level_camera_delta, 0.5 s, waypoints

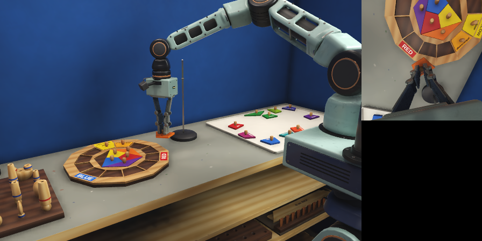R -69 356 1044, 0 100 -1, -88 1 48, 11. Base. Camera 448, 0 30 95, 100 2 0

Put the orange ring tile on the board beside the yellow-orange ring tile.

R406526521502532501489 B500500500
